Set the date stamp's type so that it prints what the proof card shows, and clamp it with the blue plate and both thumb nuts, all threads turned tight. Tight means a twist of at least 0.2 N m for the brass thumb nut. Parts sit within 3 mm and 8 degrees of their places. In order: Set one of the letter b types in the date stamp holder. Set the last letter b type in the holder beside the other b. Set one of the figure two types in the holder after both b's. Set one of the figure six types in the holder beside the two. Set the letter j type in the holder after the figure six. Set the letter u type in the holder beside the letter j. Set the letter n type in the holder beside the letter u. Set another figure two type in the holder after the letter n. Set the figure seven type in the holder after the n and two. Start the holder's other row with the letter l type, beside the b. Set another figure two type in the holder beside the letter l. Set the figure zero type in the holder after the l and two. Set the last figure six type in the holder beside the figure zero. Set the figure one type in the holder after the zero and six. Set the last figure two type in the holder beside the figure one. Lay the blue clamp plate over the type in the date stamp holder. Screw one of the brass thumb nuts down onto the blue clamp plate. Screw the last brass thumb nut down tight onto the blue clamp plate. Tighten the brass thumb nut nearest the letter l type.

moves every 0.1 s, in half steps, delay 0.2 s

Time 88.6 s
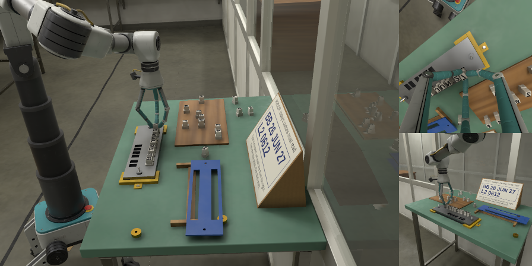C530 R450657537499600494589504546012t500484698i507504697m488507699e416552463

R497512500t500511496i497498498m509487495
R497508500m509486495
Rt500512496
Rm510486495
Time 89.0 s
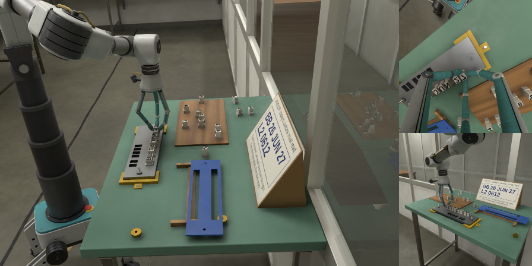C530 R450659537499600494589504546012t500484698i506503696m488507699e416553463

Ri498498500
R497498503
hold
Rt500506498i499499499m505493497
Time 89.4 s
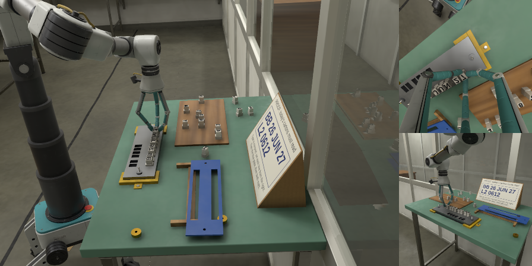C530 R450659537499600494589503546012t500485698i506504696m488507699e416553463

Rt500501500i500500499m501500500
Rt500499500i501501500m499500500
Rt500498500i502501500m499501500
Rt500498500i503501500m498501500
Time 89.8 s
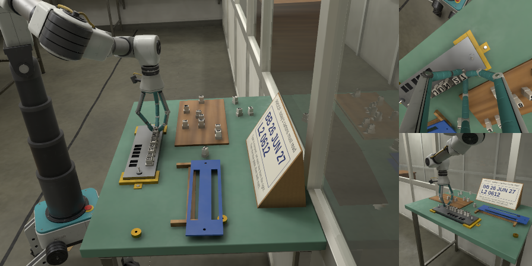C530 R450659537499600494589504546013t500484698i506504696m487508699e416553463

Rt500498500
R497498500
Ri505503501m498501500
R497488500i507504502m498501500
R497470500t500499501i507504503
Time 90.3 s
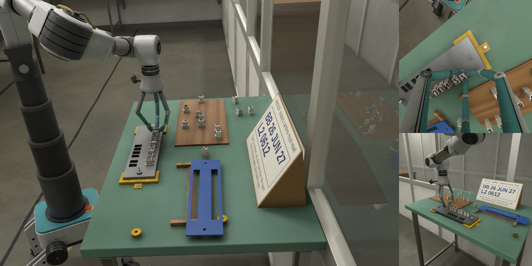C530 R450660537499600494589504546019t500481698i509505696m485509699e416553463

R499450501503500500500i504503502m499501500
R497438500510500498500i502502501
R499444499511500497500m499500500
R496466499
